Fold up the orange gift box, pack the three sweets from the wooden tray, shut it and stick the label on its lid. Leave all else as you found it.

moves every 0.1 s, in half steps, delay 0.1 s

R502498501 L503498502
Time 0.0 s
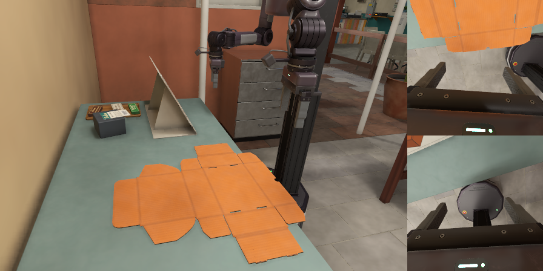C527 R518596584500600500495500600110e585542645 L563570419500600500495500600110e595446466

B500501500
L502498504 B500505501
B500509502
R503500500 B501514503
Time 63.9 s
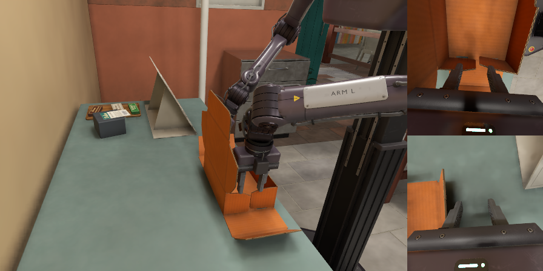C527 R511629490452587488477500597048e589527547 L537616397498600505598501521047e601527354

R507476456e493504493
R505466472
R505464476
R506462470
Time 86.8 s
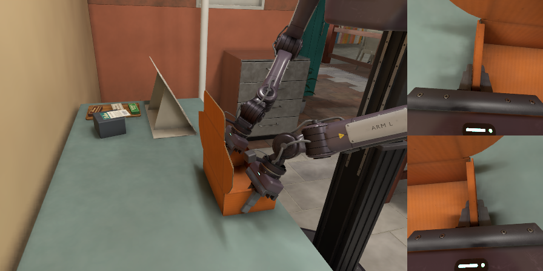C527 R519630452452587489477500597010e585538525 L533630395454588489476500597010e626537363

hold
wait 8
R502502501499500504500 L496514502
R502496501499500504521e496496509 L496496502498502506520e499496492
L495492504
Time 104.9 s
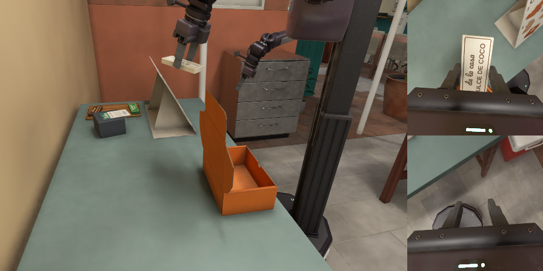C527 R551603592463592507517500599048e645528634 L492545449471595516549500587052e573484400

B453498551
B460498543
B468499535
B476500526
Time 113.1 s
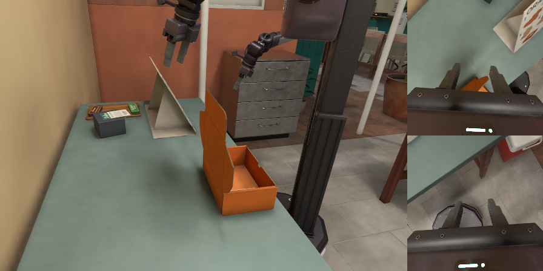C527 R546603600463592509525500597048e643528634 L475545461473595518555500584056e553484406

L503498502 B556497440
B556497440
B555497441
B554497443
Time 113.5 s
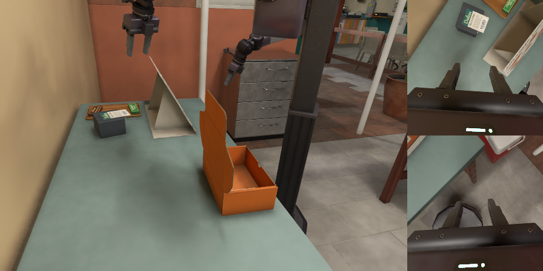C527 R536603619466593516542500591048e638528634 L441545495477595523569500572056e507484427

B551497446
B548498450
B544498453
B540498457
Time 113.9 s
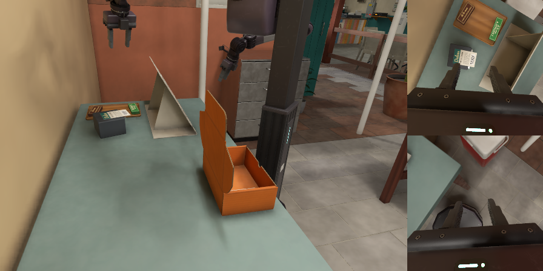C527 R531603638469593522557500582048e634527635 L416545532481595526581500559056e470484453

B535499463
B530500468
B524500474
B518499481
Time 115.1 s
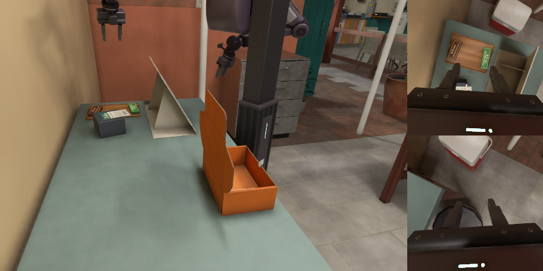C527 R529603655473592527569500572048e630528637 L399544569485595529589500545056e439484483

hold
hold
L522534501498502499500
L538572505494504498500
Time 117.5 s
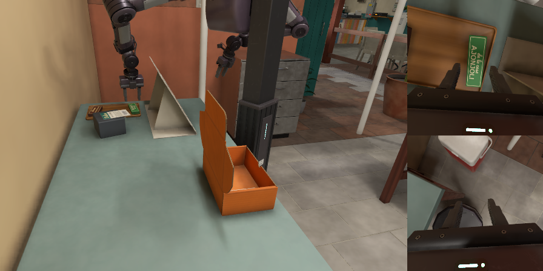C527 R529603656473593526569500572048e630528637 L413621580493598519592500538056e430508507

L504534498
L501528498
L502516501
hold
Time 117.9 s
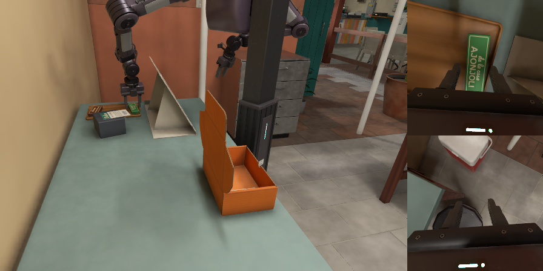C527 R529603655473592526569500572048e630527637 L414629580492598519592500538056e430513510

hold
L501498498502500501496
hold
hold
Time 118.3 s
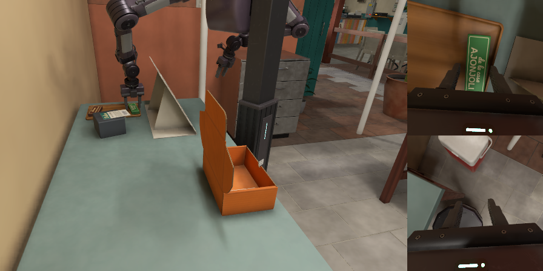C527 R529603656473592526569500572048e630528637 L413630581492598519592500538056e430513510

hold
L503498500500500500496
hold
L501498498500500500496
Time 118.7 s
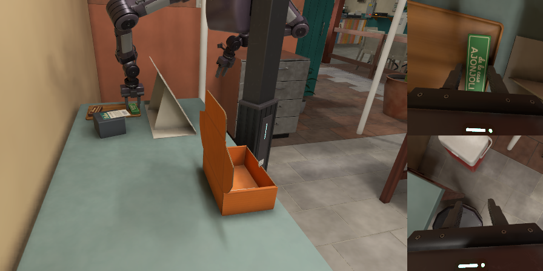C527 R529603656473592526569500572048e630528637 L414630580492598520592500538048e430513510

hold
L501498498500500500496
hold
L502498501500500500496
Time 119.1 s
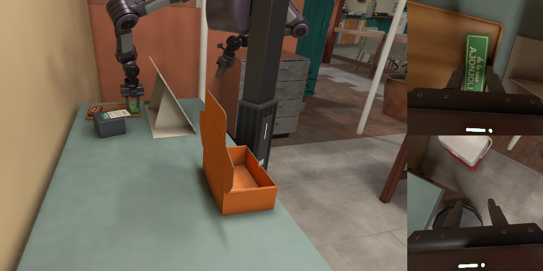C527 R529603656473592526569500572048e630528637 L414630580492598520592500538040e430513510

hold
hold
L501498498
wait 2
L503470500e493480495
L503438500
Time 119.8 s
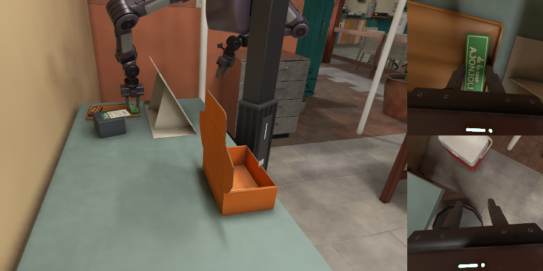C527 R529603656473592526569500572048e630528637 L414629580492598519592500538040e430513510

L502422494
L506418487
L509412484
L510412480
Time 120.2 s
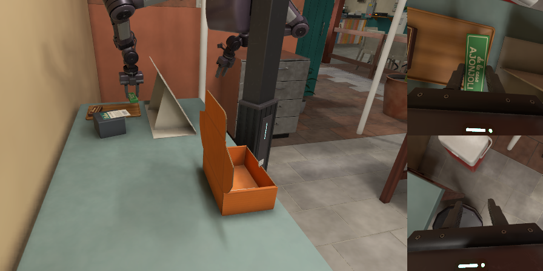C527 R529603656473592526569500572048e630527637 L414612579492598520592500538040e430505504

L507410480
L506410482500500500500
L497410483502500501500
L490410486502498501500
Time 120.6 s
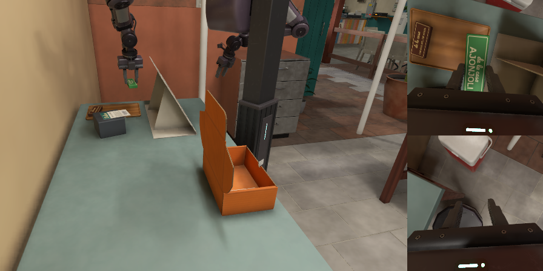C527 R529603656473592526569500572048e630527637 L415592574492598520592500538040e432496494

L484412488503496502500
L477412491506496502500
L473412493506496502500
L470412494506496502500
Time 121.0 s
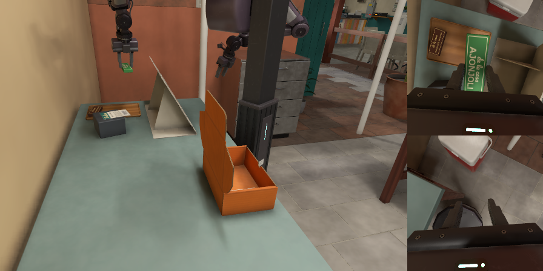C527 R529603656473592526569500572048e630527637 L410572572489597523591500541040e436489487

L469412495506496502500
L469414495505496503500
L470414494507496505500
L473418493506496502500
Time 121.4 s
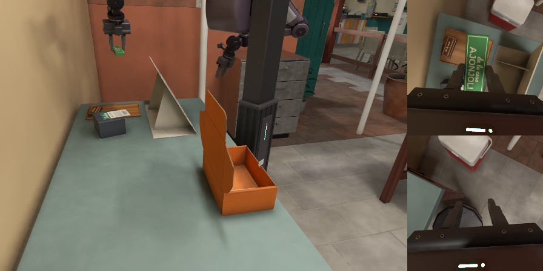C527 R529603656473592526569500572048e630527637 L403553571487595527590500544040e438485484

L483450496504496501500
hold
L502498501499500502500
hold
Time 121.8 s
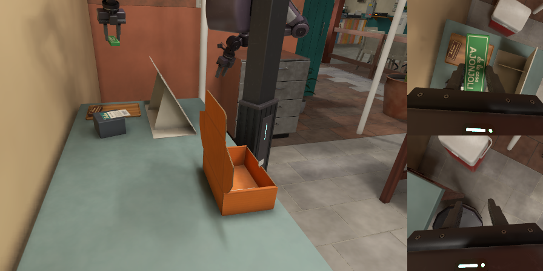C527 R529603655473592526569500572048e630527637 L400544570485594529589500546040e439484483

hold
hold
hold
L504498498
hold
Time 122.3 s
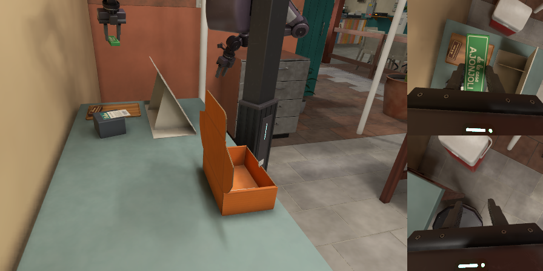C527 R529603655473592526569500572048e630527637 L400544570485595529589500545040e439484483

hold
hold
B498500502
B492500509
B482500519
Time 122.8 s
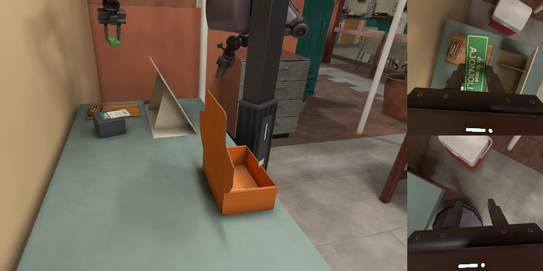C527 R529603655473593526569500572048e630527637 L400544570485595529589500546040e440484483

B473500529
B464499537
L507496493 B457498545
B450498553
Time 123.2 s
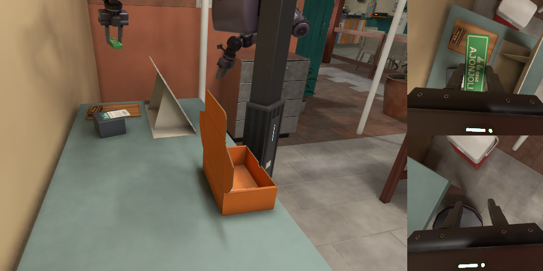C527 R529603646471593524563500578048e632527636 L408545550483595527585500553040e455483466

B444498560
B440497564
B437496568
B434496571
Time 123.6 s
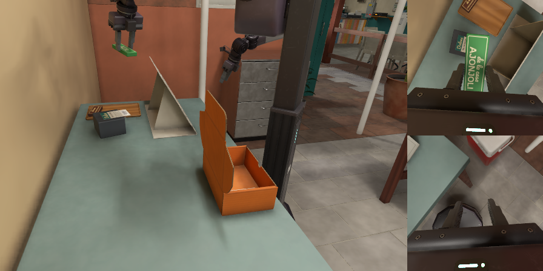C527 R533603626467593518548500588048e636527635 L431545509478595524574500567040e493483435

B433496572
R503500502 L505496503 B433496571
B435496569
B438496567
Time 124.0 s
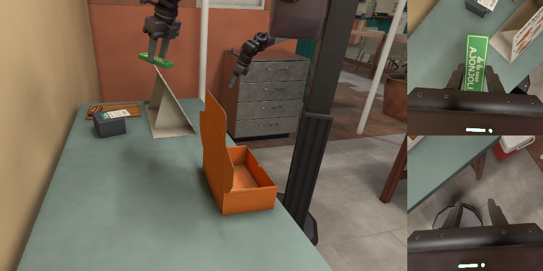C527 R543603602463592511527500596048e641527634 L470545466473595519557500582040e545484408

B441497563
B447498557
B453498550
B460498542
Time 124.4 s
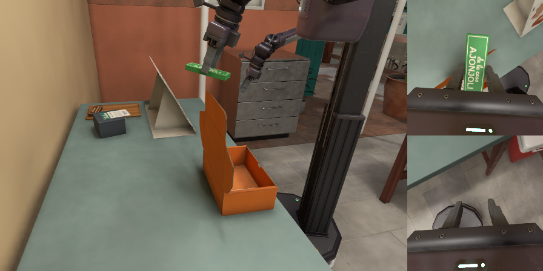C527 R556603584462592503508500600048e646528634 L511544436470594513540500592040e595484394

B468499534
B477500525
B486500516
hold
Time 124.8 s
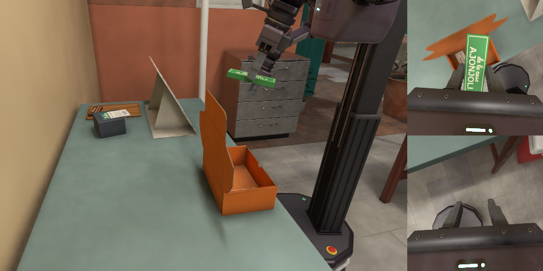C527 R565603576462592499497500600048e648528635 L536544423468594509530500595040e625484391

hold
hold
hold
hold
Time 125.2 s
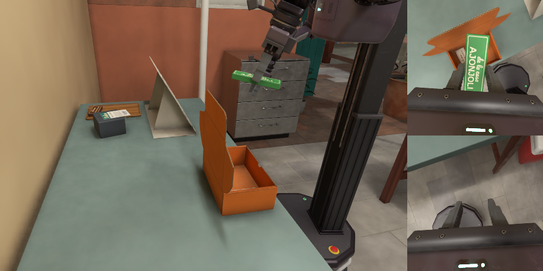C527 R564603575462593499496500600048e648528635 L537545422469595509529500596040e627484391

hold
hold
hold
hold
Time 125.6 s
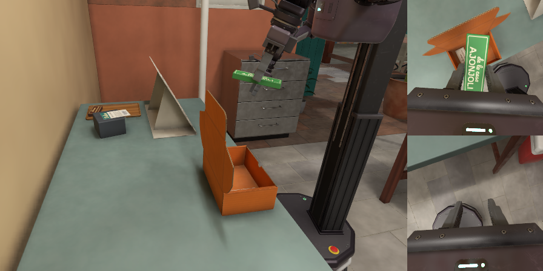C527 R565603575462592498496500600048e648527635 L538544422469595509529500596040e628484391

hold
L503538507500486497500
L503578510499474494500
L502594511500470493500
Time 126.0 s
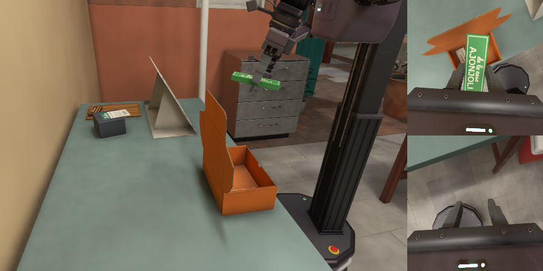C527 R565603575462592499496500600048e648528635 L537548423470595508524500597040e627484391

L503594510500470493500
L503592510499470494500
L502590511499470494500
L500590510499472494500
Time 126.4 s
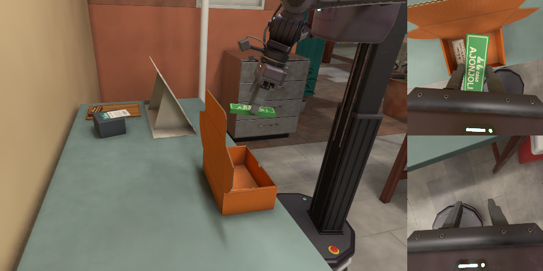C527 R565603575462593498496500600048e648528635 L537570425474597501501499600040e620489392

L499590509499474494500
L494592505501478496500
L486590502500484497500e460536518
L480586498e460536521
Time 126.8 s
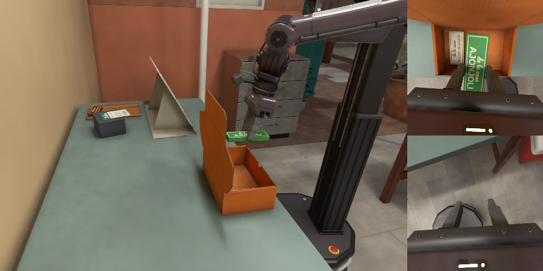C527 R565603575462592498496500600048e648527635 L536591426479598496481500598040e612498394

L473580496500498500500e465536522
L482580497
L490576497
L494572498
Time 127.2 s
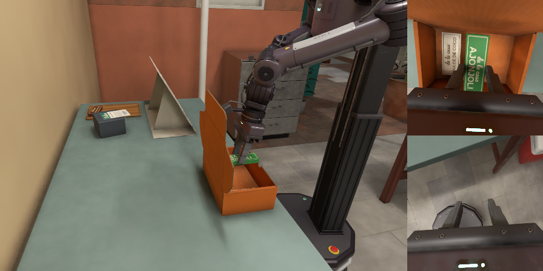C527 R565603575462593498496500600048e648527635 L531610425481598495477500597040e604506399

L496566499
L499552502
L500536503
L502526501
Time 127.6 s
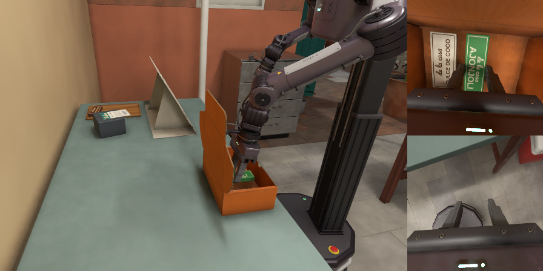C527 R565603575462593498496500600048e648527635 L530626425480598495478500597040e600513404

L503524500499500502510
L502512501499500502508
L502502501500500500500
hold
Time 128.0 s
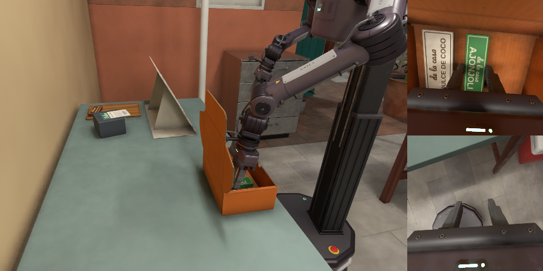C527 R565603575462592498496500600048e648527635 L530631425480598495478500597041e599516406

hold
hold
hold
hold
hold
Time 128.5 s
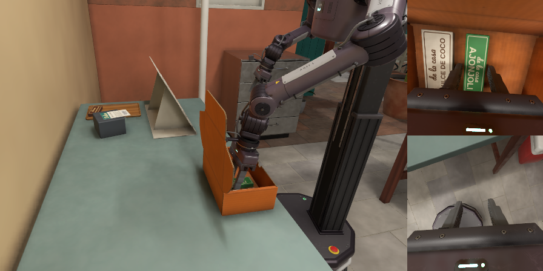C527 R565603575462592498496500600048e648527635 L530631425480598495478500597048e599516406

hold
hold
L500498500
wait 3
L504460501
L506422502e515458472
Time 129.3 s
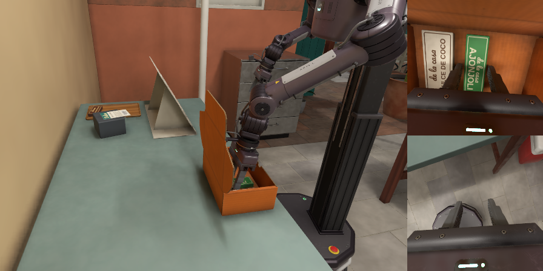C527 R565603575462592498496500600048e648527635 L530631425480598495478500597048e599516406

L507408500e516452470
L509410501500500500521e517458476
L515408503
L523406506
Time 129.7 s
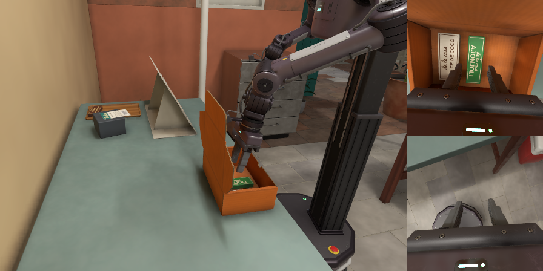C527 R565603575462592498496500600048e648527635 L531613425479598495478500598048e603507400

L527406504500504500500
L525402503502510501500
L519400501500516503500
L511398498499522504500
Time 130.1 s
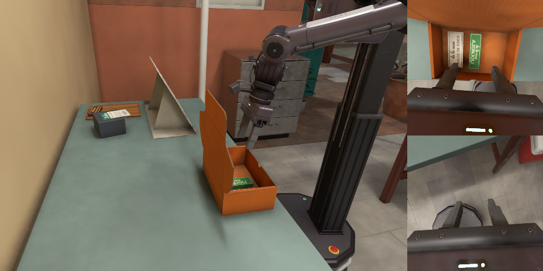C527 R565603575462592498496500600048e648527635 L536591426478598496481500598069e612497394

L503398495501528506500
L500398493501532506500
L499398492500534507500
L497398493500534507500
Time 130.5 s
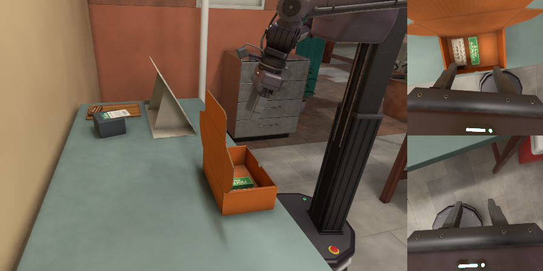C527 R565603575462592498496500600048e648528635 L537569425474596501502499600069e620489392

L499398494500532507500
L499406494500530507500
L501444496502518504500
L502480501
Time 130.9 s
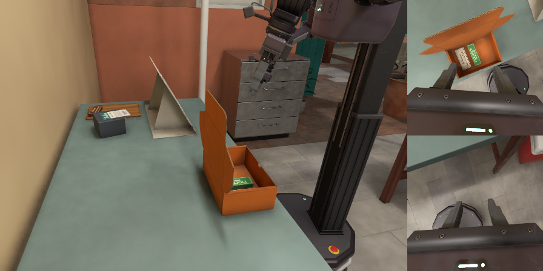C527 R565603575462592498496500600048e648528635 L536547423469595508527501596069e625485391

L500496503500500500500
L500500503
hold
B503500496
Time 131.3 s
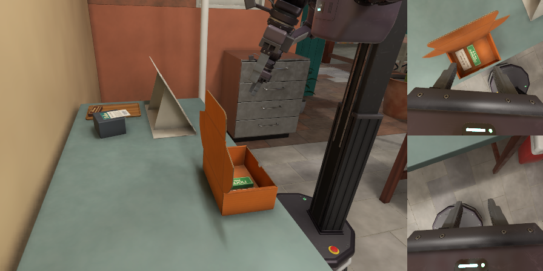C527 R565603575462593499496500600048e648528635 L536544423469595510529500596069e626484391

B509500490
B517500482
B523499475
B529499469
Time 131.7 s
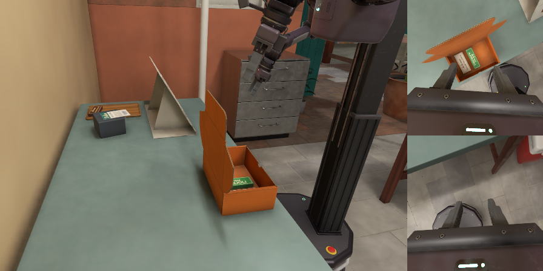C527 R564603577462592500499500600048e648528635 L530544426469594510532500595069e618484391

B535499463
L500498503 B540499457
B544498452
B548497448
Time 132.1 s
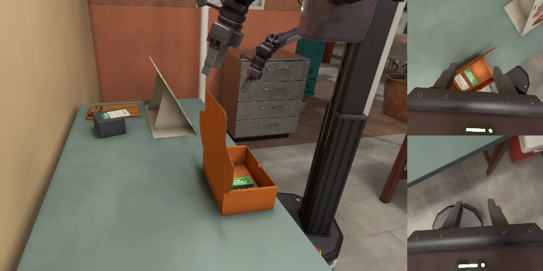C527 R554603586462592504510500599048e645528634 L504544440471595514542500591069e588484396

B551497445
B553497442
B555497440
B555497440
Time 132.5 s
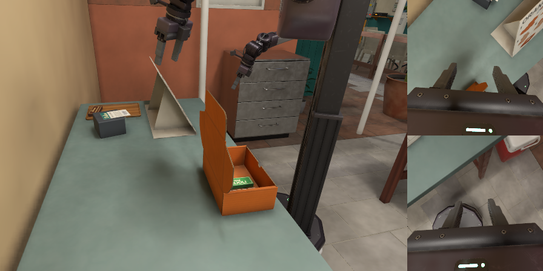C527 R544603602463593510527500596048e642528633 L469544467473595519557500582069e544484409

B555497440
B555496440
B554497441
B551497445
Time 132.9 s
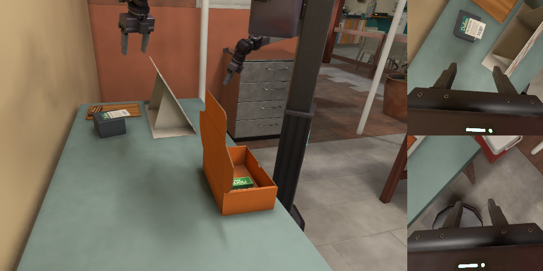C527 R536603621466593517545500589048e638527634 L437544502477595524572500570069e500484431

B548497448
B544498452
B539499457
B534499463
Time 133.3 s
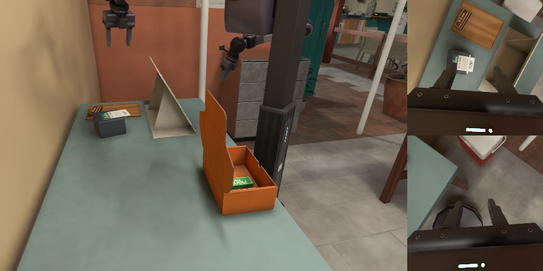C527 R531603639469593522559500581048e635527635 L414545538482595527582500557069e465484457

B528499469
B522499475
B516500482
B510500489
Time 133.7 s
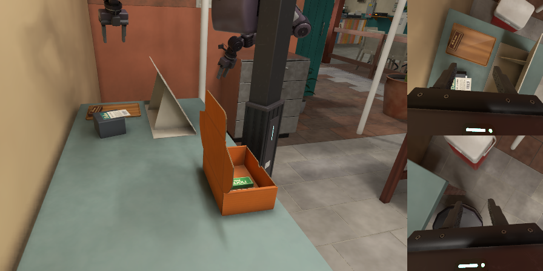C527 R531603650472593525567500575048e633527636 L404545561484595528587500548069e447484475

hold
hold
hold
hold
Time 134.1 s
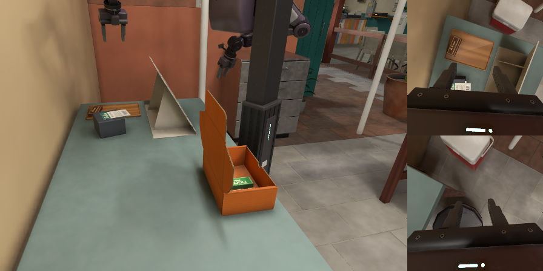C527 R531603652472592526568500573048e633527636 L403544566485595529588500547069e443484479

hold
L496504502
L478528497497508500500
L458554490496516499500
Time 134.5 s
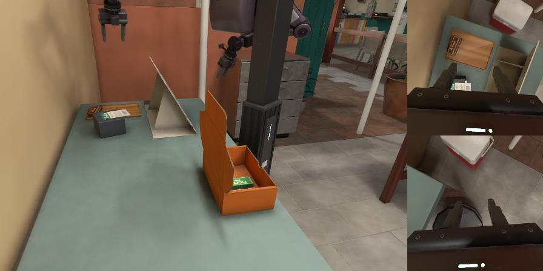C527 R531603652472592526568500573048e632528635 L402545566485595529588500547069e443484479

L449568486494518498500
L446570486494518498500
L445568488494518498500
L448566487493518500500
